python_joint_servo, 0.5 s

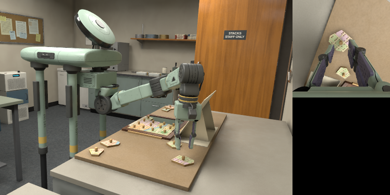R joints 1 112 88 55 72 104 5, 764 -322 88, -1 0 -100, -90 -44 1, 34. Torso joints 600. Base. Camera 950 -1096 403, -40 90 -20, 91 41 4
arm.servo_j([0.020, 1.959, 1.536, 0.963, 1.258, 1.819, 0.084])
arm.gripper.move(0.034)
torso.move(0.600)
base.move(0.000, 0.000, 0.000)

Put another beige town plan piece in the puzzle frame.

arm.servo_j([-0.002, 1.934, 1.542, 1.011, 1.270, 1.784, 0.068])
arm.gripper.move(0.021)
